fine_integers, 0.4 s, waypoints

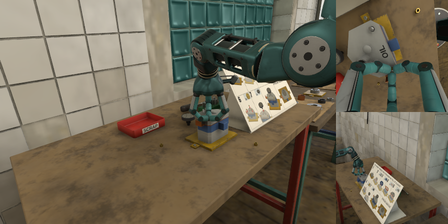R 542 -80 87, -1 0 -100, -71 71 1, 6, tips 0 -12 135, 10 6 135, -9 5 135. Base. Camera 101 353 346, 79 -51 -34, -56 -83 -8
54157,-7963,8741,11996,-28915,-108,553,0,-1154,13476,1010,583,13494,-864,499,13501,0,0,0

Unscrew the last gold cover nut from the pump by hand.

54227,-8146,8749,16908,-26452,33,694,0,-1311,13493,1115,586,13504,-960,497,13506,-7,0,-1
